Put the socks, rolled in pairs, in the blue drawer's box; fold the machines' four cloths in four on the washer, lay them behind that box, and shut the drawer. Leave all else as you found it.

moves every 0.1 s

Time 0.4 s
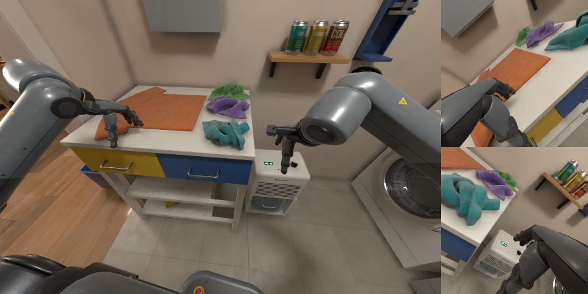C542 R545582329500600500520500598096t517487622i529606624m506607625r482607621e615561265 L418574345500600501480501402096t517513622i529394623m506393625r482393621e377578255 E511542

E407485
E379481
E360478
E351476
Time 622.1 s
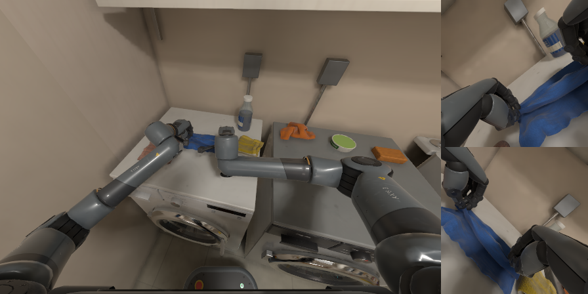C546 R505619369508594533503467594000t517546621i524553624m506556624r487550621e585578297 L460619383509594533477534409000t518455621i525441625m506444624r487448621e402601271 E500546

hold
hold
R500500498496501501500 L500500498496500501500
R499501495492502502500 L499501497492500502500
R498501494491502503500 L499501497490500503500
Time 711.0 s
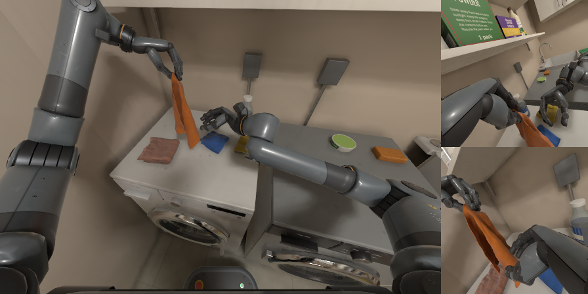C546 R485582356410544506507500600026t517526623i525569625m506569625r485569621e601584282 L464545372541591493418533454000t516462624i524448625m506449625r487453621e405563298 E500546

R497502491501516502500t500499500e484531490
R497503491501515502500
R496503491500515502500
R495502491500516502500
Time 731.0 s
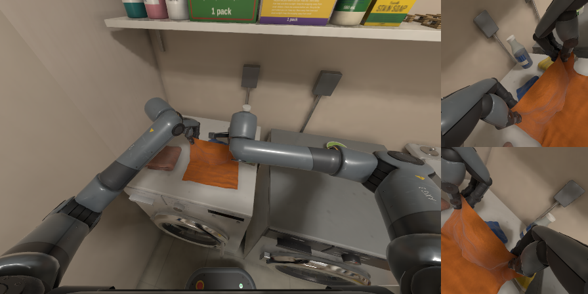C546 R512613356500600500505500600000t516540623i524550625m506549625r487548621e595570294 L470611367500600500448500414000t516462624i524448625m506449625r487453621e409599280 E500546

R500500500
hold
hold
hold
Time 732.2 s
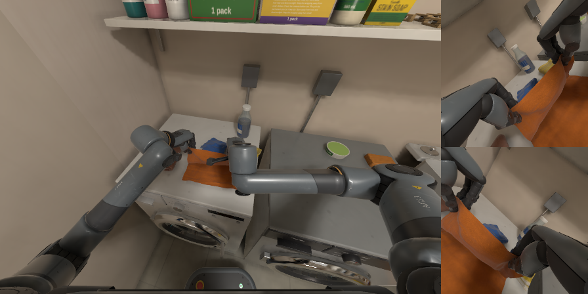C546 R511617346501597524503476597000t516540623i524549625m506549625r487548621e598576289 L468614355512597521454524415000t516462624i524448625m506449625r487453621e404610258 E500546

R499511485508500500500 L497510483507500496500
R499512486508500499500 L497511483508500496500
R499512486509500499500 L497512483508500496500
R499511487508500500500 L497511485507500496500
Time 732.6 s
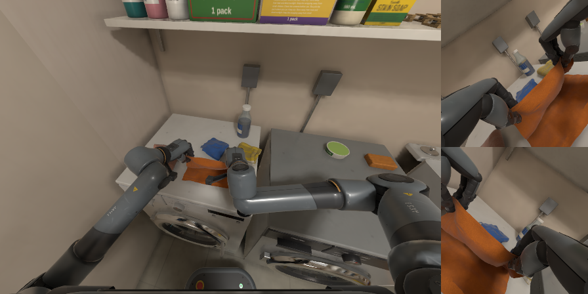C546 R510621340502593536503464593000t516540623i524549625m506549625r487548621e599581286 L466619348517593532455536418000t516462624i524448625m506449625r487453621e403613243 E500546

R499507492505500500500 L499507491
L500503497501500499500
L500501500
hold
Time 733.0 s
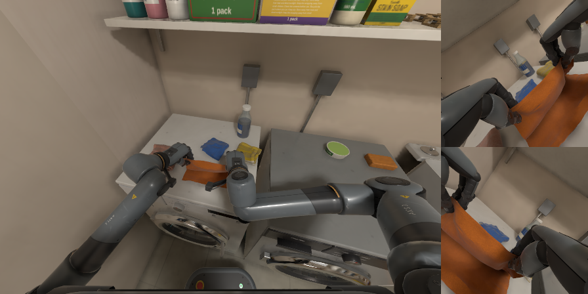C546 R510622339502592539503461592000t516540623i524549625m506549625r487548621e599582285 L466620346519592534456539419000t516462624i524448625m506449625r487453621e404614237 E500546

hold
hold
R501496508496500500500e501492504 L502496509497500502500
R502493516493500500500e500487507 L503492519494500504500
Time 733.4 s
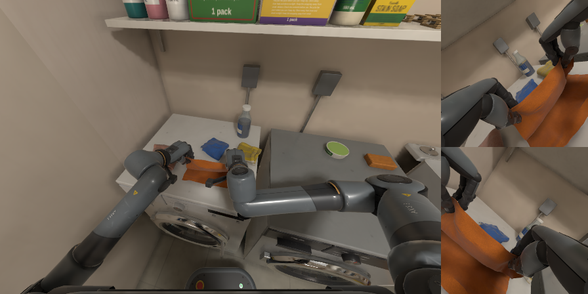C545 R510621342502593536503464593000t516540623i524549625m506549625r487548621e599581287 L467619349517593531455536418000t516462624i524448625m506449625r487453621e404614241 E500546

R503493519491500500500 L504491523492500504500
R503493519491500501500 L504491522492500504500
R503492518491500501500 L503490521492500504500
R502492517492499500500 L503490520493500504500
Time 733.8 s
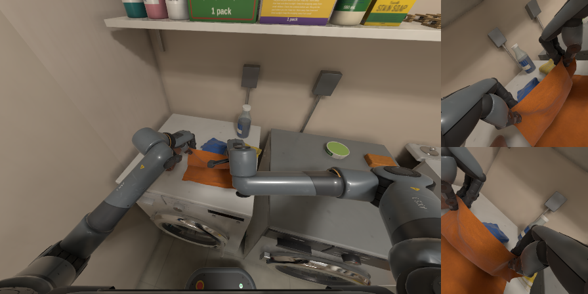C546 R511619348501597524503476597000t516540623i524549625m506549625r487548621e598577288 L468616357512597521454524415000t516462624i524448625m506449625r487453621e405610258 E500546

R502496517495500500500 L504495518495500503500
R502500516497500500500 L503501517497500502500
R502503514498500500500 L502503516498500501500
R502503514498500500500 L503503516499500501500
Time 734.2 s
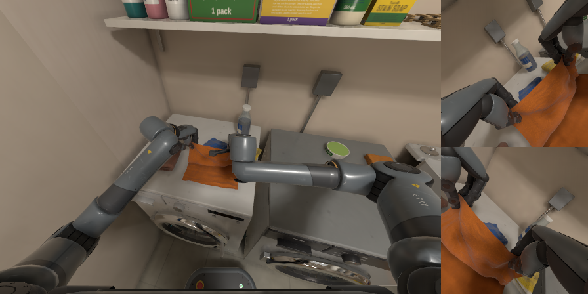C546 R512619356501599517503483598000t516540623i524549625m506549625r487548621e597575290 L469616365508599515453517413000t516462624i524448625m506449626r487453621e407607268 E500546

R502504514498500500500e498495504 L503503516499500501500
R502504514498500500500 L503504516498500501500
R502505512 L502506513
R502507510 L501508510
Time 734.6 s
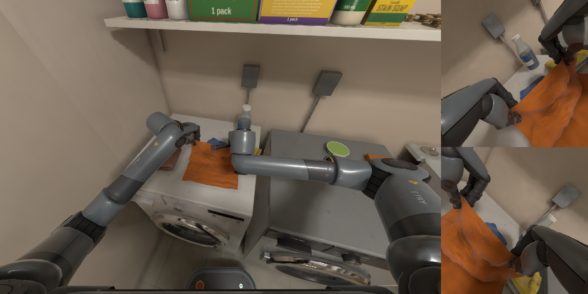C546 R513621361501599515503485599000t516540623i524549625m506549625r487548621e596574292 L470618371507599512453514413000t516462624i524448625m506449626r487453621e410605273 E500546

R502507508 L502509509
R502506507501500500500 L502508508501500500500
R500502501504500500500 L500502501504500498500
R500497494507500500500 L498495493507500496500
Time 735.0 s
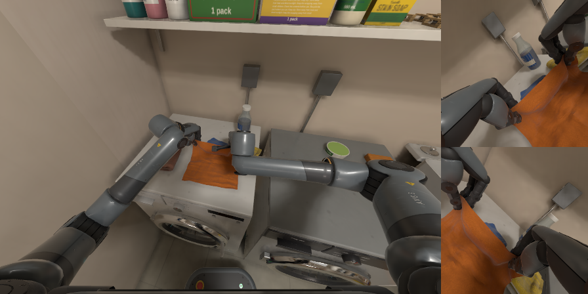C546 R514623363501599517503483598000t516540623i524549625m506549625r487548621e595575291 L471620374508599515453517413000t516462624i524448625m506449626r487453621e411606273 E500546

R499494490509500500500 L498492488508500496500
R499493489509500500500 L498491487508500496500
R499493490509500500500 L498492489508500496500
R499494491508500500500 L498494489507500496500
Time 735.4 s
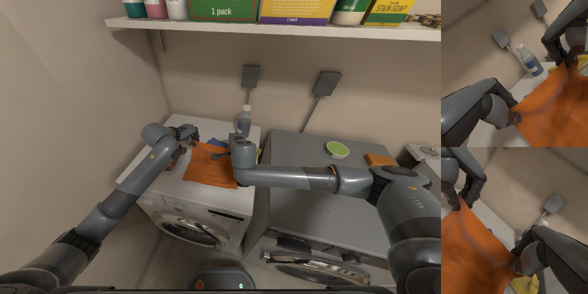C546 R513620359501595532503468595000t516540623i524549625m506549625r487548621e598577289 L470616369515595528454532417000t516462624i524448625m506449625r487453621e408610265 E500546

R499497489506500500500 L498496487505500496500
R498499487505500500500 L497497485504500497500
R498500486505500499500e502501498 L497499484504500498500
R498500486505500499500 L497500484504500498500
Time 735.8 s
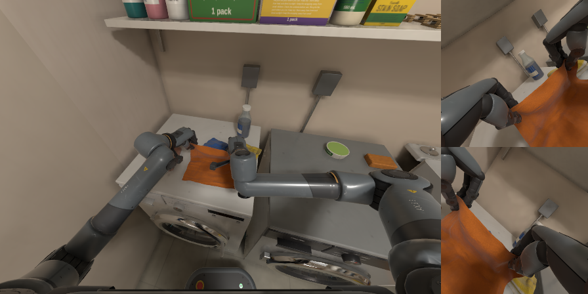C546 R513619354502592540502460592000t516540623i524549625m506549625r487548621e599578288 L469615363519592534456539419000t516462624i524447625m506449625r487453621e407612256 E500546

R498500486504500500500 L497500484504500498500
R498501486504500500500 L497500484504500498500
R498503486504500500500 L497502485504500498500
R498505486504500500500 L498505485503500498500
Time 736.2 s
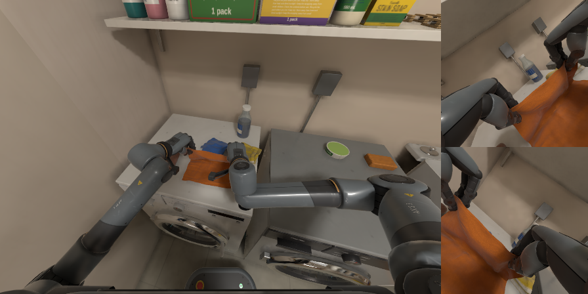C546 R512620348501589545503455589000t516540623i524549624m506549625r487548621e599581286 L468616356522589540457546422000t516462624i524447625m506449625r487453621e405614246 E500546

R498507486504500500500 L498507485503500498500
R498507487504500500500 L498507485504500498500
R498507487505500500500 L498507485504500498500
R498507486504500500500e498506497 L498508485503500498500
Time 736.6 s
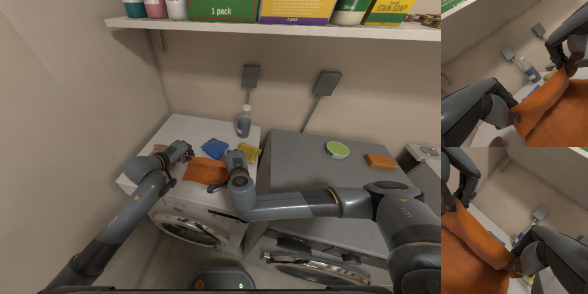C546 R511623342502586551503449586000t516540623i524549624m506549625r487548621e599585284 L467619349524586545459551424000t516462624i524447625m506449625r487453621e406616235 E500546

R499509488503500500500e498505498 L498510486503500498500
R499510490503500500500e498505498 L498512487502500498500
R499511490 L498513488502500499500
R499511490502500500500 L499513489502500499500
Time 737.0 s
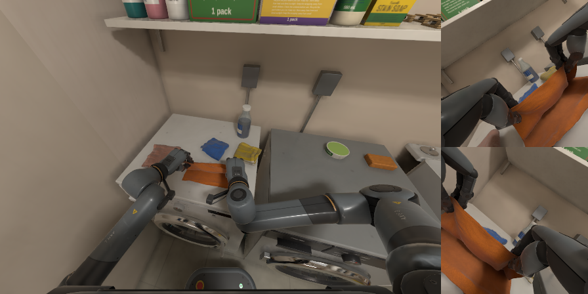C546 R510627337502584554503446584000t516540623i524549624m506549625r487548621e598587282 L466624344526584548460555426000t516462624i524447625m506449625r487453621e406616226 E500546

R499511490502500500500 L499514489502500499500
R498510491502500500500 L498513489
R499506495 L499508493501500499500
R500502498
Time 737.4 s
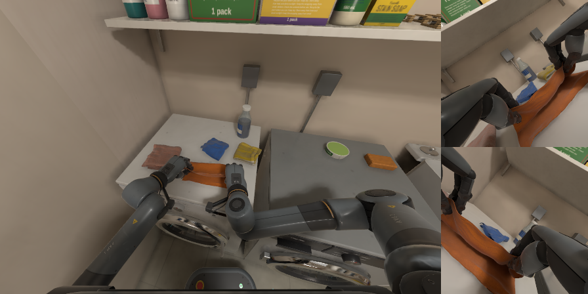C546 R510630335502583556502444583000t516540623i524549624m506549625r487548621e597590281 L466628341528582550461557428000t516462624i524447625m506449625r487453621e407615219 E500546

hold
hold
hold
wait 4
Li498520492
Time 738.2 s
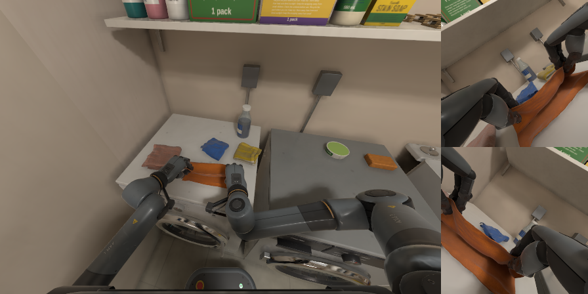C546 R510630334502583556502444583000t516540623i524549624m506549625r487548621e597590281 L466628341528582549461557427000t516462624i524447626m506449625r487453621e407615219 E500546

Rt503518492i499491496m500497497r500505500 Lt504479491i499512495m500504497r500495501
Rt502500498i501507500m500511500r499510500 Lt502498497i500496499m500491499r499490501
Rt501485500i502518501m500520500r498520500 Lt501512499i501488499m500486500r498481500
Rt501481501i502521500m500518500r499516500 Lt501516500i502481500m500482500r499485500
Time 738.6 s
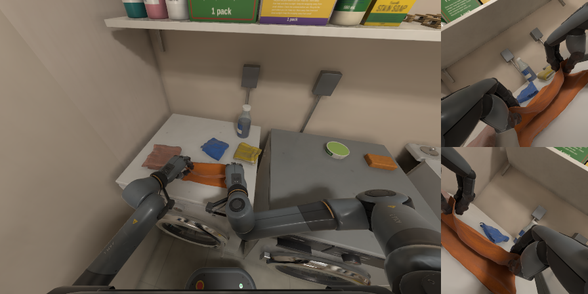C546 R510630334502583556502444583010t517534623i525560625m506562625r486562621e597590281 L466628341528582550461557427009t517466623i525442624m506439625r486439622e407615219 E500546

Rt501482501i502518499m500515499r499509499 Lt500517501i502483500m500486500r499491499
Rt500492501i501508500m500506500r499506500 Lt500508500i501491500m500493499r499493499
Rt500498500i500502500 Lt500502500m500498500
Rt500501500
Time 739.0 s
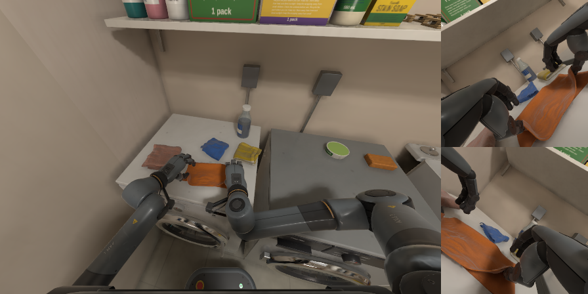C546 R510630334502583556502444583033t517522624i526571625m506571625r485570621e597590281 L466628341528582550461557427032t517477624i526429625m506429625r485430620e407615219 E500546

Ri500499500
hold
R499500495497500500500 L498499495497500502500
R498499489494500500500 L497498489494500503500
R497498486493500500500 L496498486493500504500
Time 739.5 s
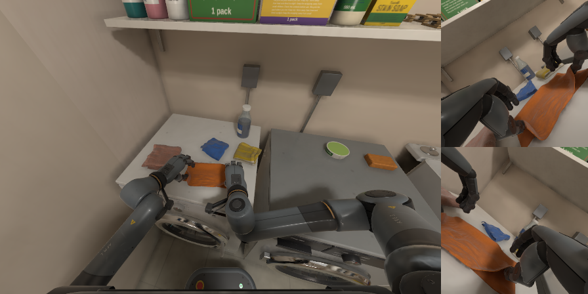C546 R509630333502584554502446584032t517523624i526571625m506571625r485570621e597590280 L465628339526584547460554426032t517477624i526429625m506429625r485430620e406614218 E500546

R496497486492500500500 L496498487493500504500
R497495488490500500500 L496495489492500504500
R498493489489500500500e500496503 L496493490491500505500
R498492490489500500500 L497492491490500506500
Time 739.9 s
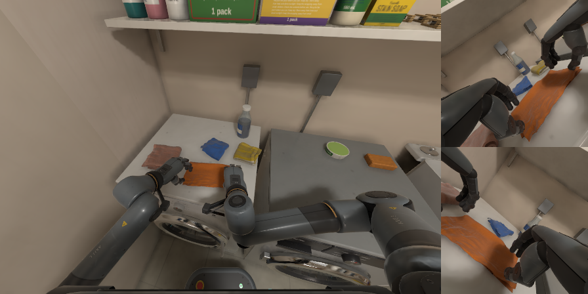C546 R508629326501592540503460592032t517523624i526571625m506571625r485570621e597590281 L463626333520591535457540419032t517477624i526429625m506429625r485430620e402612219 E500546

R498492491489499500500 L497491492489501506500
R498488498490494500500 L494487501491503505500
R499483506492489499500 L490484510493505504500
R499481509493486499500 L489481516494506504500
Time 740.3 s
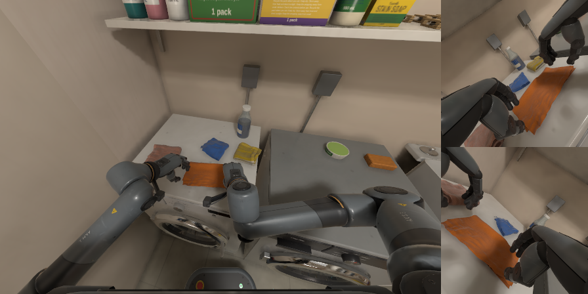C546 R507624325499597526494474596032t517523624i526571625m506571625r485570621e600586282 L460621332513597522451526417032t517477624i526429625m506429625r485430620e395608230 E500546

R498481509494486499500 L489480517495507504500
R498481509494486499500e512474504 L489480516495507503500e489487532
R498481509494486500500e511473503 L489482514495506503500
R499487505496491500500 L493488509496504502500
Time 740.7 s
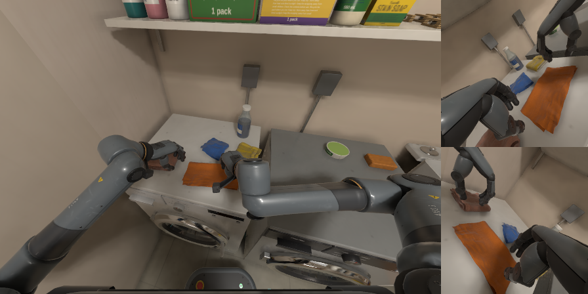C546 R506615329496599516473484595032t517523624i526571625m506571625r485570621e605575283 L455613339510599513442516421032t517477624i526429625m506429625r485430620e390602244 E500546

L498495503
hold
R500500500
hold
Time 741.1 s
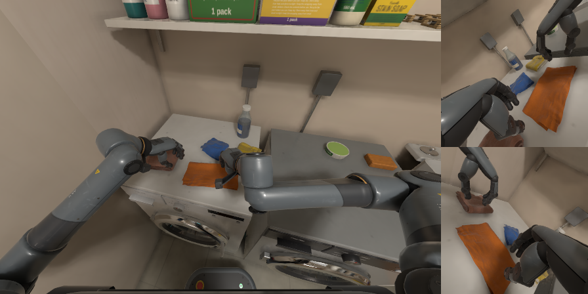C546 R506614329496599514471485594031t517523624i526571625m506571625r485570621e606574283 L454612340509599511440515421032t517477624i526429625m506429625r485430620e389601246 E500546

hold
R497501503499494499500t500496500i500504500m500504500r500505500 L495499506500505501500t500504500i500496500m500496500r500495500
R494503504498487499500 L489498512499510501500t500505500i500495500m500495500r499494500
R493504505497485498500 L487497515499511501500
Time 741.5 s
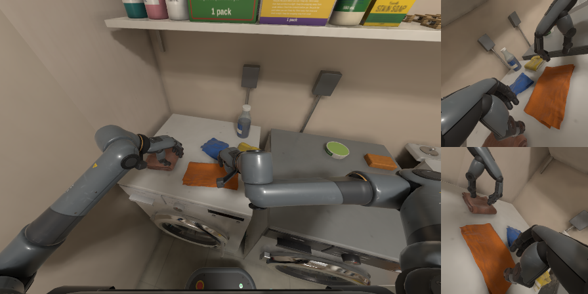C546 R505615330496599512462487591037t517520624i526574625m506574625r485574621e606572283 L452611342509599510434514426037t517480624i526426625m506426625r485426621e388599249 E500546

R493504506497485498500r500501500 L487497515499511501500
R493504506498484499500 L487497514499512502500
R493504505498484499500 L487497514499512502500
R494503505498485498500 L487496514499512501500
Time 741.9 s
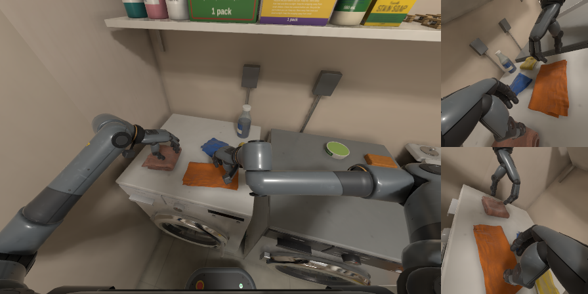C546 R502617332496600507441492580039t517519624i526575625m506575625r485575621e606569285 L447610348508599507422511438041t517482624i526424625m506424625r485424621e387594256 E500546

R494504505497485498500 L487496514499511501500
R492504505497485498500 L487497514499511501500
R492504505497485498500e494488510 L488498514499512501500t500502500i500498500m500498500r500499500
R493504505498485498500e493487510 L490499512499513502500t500503500r500498500
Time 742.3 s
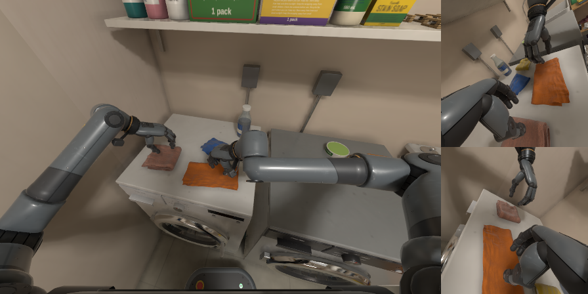C546 R499619334499600502424498565039t517519624i526575625m506575625r485575621e604564289 L441609354508600504412509453042t517482624i526424625m506424625r485423621e388590264 E500546

R493504505498485499500 L492501511499514503500i500498500
R492507506499486499500 L493503511500514503500
R492512506499486500500 L493504511500514502500
R492513506500486500500 L493504511499515502500
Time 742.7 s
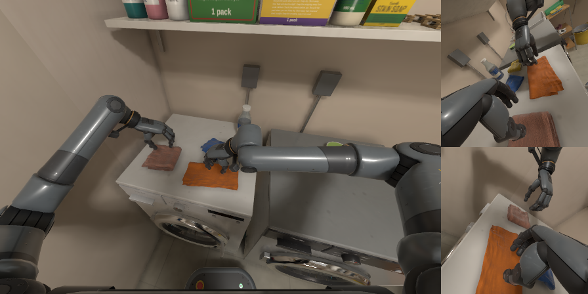C546 R495623337500600500411500546039t517519624i526575625m506575625r485575621e600561293 L437610359504600502404505473046t516485624i526422625m506422625r485422620e391587272 E500546

R492513506500486500500 L493504511499515503500
R492513506500486500500 L493503510499514503500
R492513506501486501500 L493503509500513503500
R491513505500486500500 L496501506500508501500
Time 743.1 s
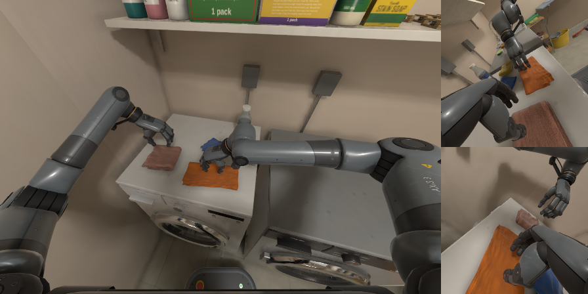C546 R492629339500600500403500526039t517519624i526575625m506575625r485575621e594562296 L434612364500600500400500495046t516485624i526422625m506422625r485422620e395583281 E500546

R492513505500487500500 L499500502
R495513503501491500500
R499514501 L500500499500500501500
R501514500500500500500e497504501
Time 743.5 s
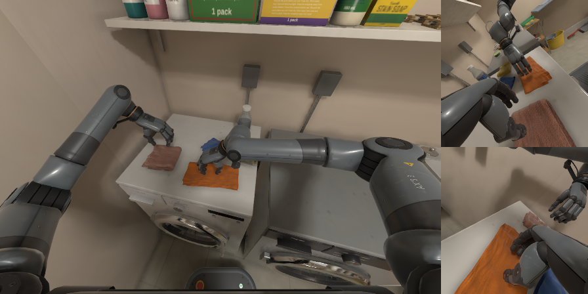C546 R489634341500600500401500513039t517519624i526575625m506575625r485575621e590564299 L434612364501600500400501497046t516485624i526422625m506422625r485422620e396582282 E500546

R501513500
R500508500
hold
hold
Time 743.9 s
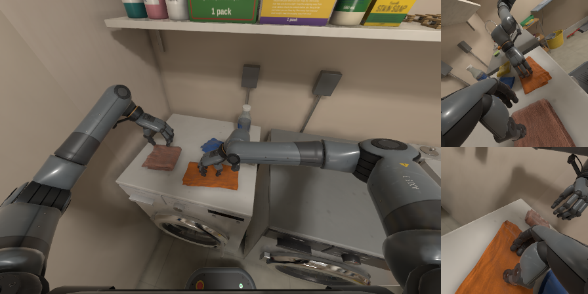C546 R489638341500600500401500513040t517519624i526575625m506575625r485575621e589565299 L434612364500600500400500498046t516485624i526422625m506422625r485422620e396582283 E500546

hold
R500502500t500502500i500498500m500498500r500498500
Rt500507499i500496499r501494500
Rt501514498i499493499m500496499
Rt501521496i499489498m500495499r500495500
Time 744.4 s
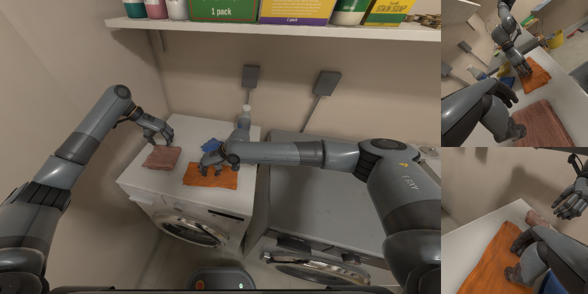C546 R489638341500600500401500513027t517527623i526570624m506572624r485570621e589565299 L434612364500600500400500497046t516485624i526422625m506422625r485422620e396582283 E500546

Rt501517496m500494499r500497500
Rt501513496i499492498m500494499r500496500
Rt501507498i500494499m500495499r500495500
Rm500496499r500495500
